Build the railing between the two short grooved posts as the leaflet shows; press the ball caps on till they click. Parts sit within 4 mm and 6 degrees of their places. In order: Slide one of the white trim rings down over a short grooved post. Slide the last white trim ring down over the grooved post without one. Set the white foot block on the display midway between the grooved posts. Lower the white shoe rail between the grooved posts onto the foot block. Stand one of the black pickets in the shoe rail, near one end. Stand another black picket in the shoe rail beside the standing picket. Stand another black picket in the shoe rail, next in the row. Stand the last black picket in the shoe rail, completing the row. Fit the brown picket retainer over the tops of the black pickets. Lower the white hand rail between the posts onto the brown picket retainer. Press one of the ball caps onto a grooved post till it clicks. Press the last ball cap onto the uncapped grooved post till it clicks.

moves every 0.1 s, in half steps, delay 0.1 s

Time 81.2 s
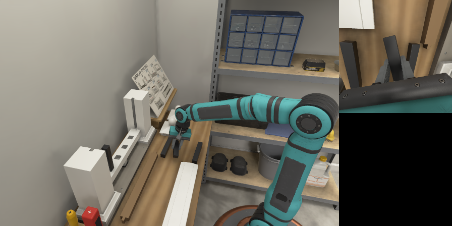C533 R508707485477597506403477492026

R427464477536466522500
R422462470535466523500
R418460465535464523500
R414456460535464523500
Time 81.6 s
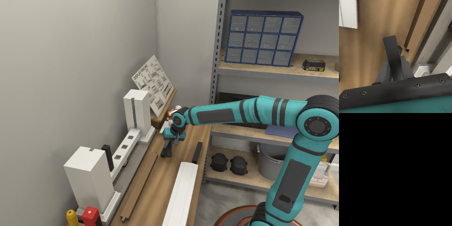C533 R496702481464592518409471470026

R409454458535464523500
R405450453533464524500
R402450450533464524500
R400448446532464526500
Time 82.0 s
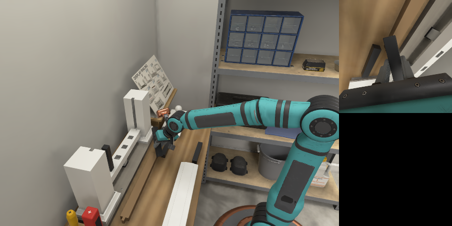C533 R482695475450583526421469448026

R399448444533464526500
R399446444533464526500
R399446444533466526500
R400446446533466526500
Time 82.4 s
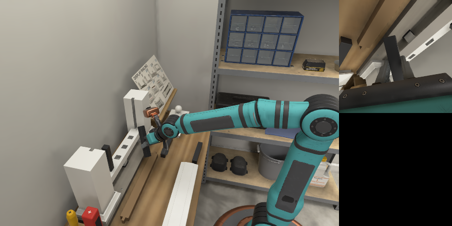C533 R467688467436571529436471429026

R403448447534468528500
R408450450534468528500
R414452454534470528500
R423458461534472528500
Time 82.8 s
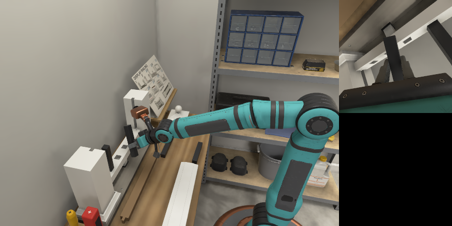C533 R452680460422556528453477415026

R432462468533474526500
R445470474533476526500
R454476481533480524500
R462484485532482522500
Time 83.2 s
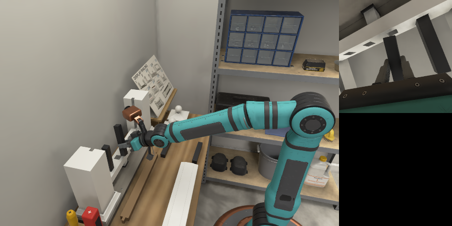C533 R443676456412541526467488406026

R465490488529484521500
R473508491524486517500
R483522494518490513500
R492524497
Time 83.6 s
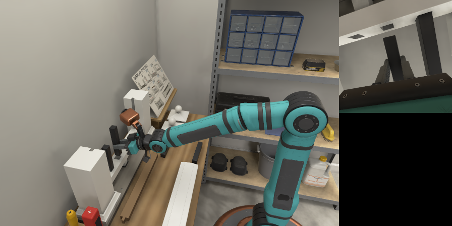C533 R438676455407529524475499403026

hold
hold
hold
R502498499
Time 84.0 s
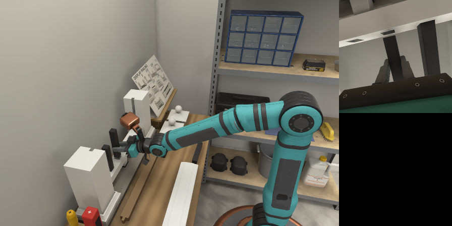C533 R437678454407527524476500403026

hold
R502498499
R503502501
R501508502498498501500
R501516502
R501522502
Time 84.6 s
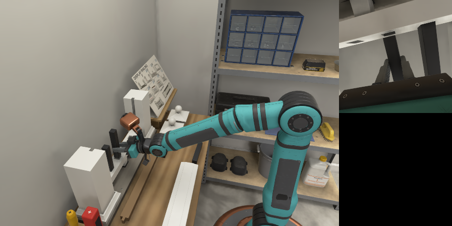C533 R437680455406527523476500403026

R503528501
R504530500
R504526499
R504522499
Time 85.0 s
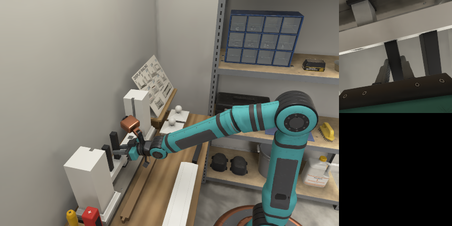C533 R437684455406527522477499403026

hold
hold
hold
hold
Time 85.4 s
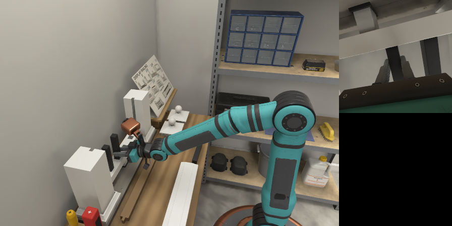C533 R437686455406527523477500403026

R504498499500500500513
R506498498
hold
R514496497
R547492493497502497500
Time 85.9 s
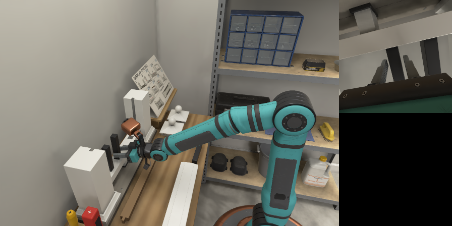C533 R438686455406527523477500403039

R582488490493506494500
R597490497484512487500
R595500508476518481500
R588512522467524476500
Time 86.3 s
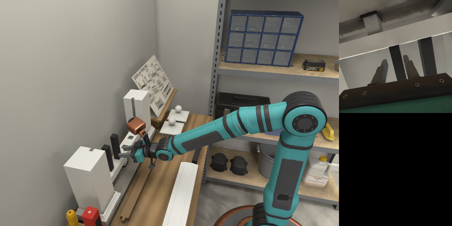C533 R448685454408531524473496404039

R587518531465526475500
R595520536464530473500
R603520540465530475500
R608522542465532475500
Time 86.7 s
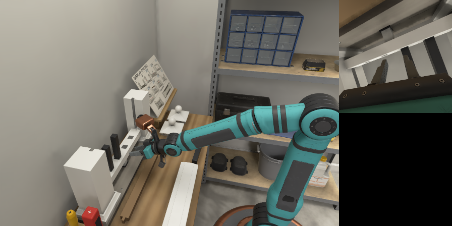C533 R461688458417547529459483410039

R613524543465534475500
R615524544465534475500
R617524543465536475500
R617524543465536477500
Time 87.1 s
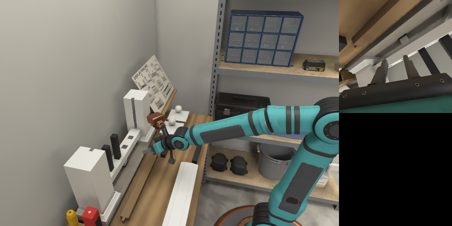C533 R478692464429563532442474423039

R616524541465536477500
R614522540465536477500
R611522537464538478500
R608520536466538479500
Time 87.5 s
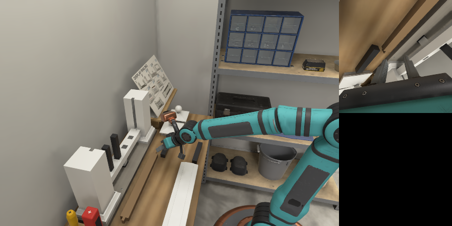C533 R495696471443576531426468441039

R603518533466538479500
R600518532466538479500
R595516530464538479500
R590514528464538479500
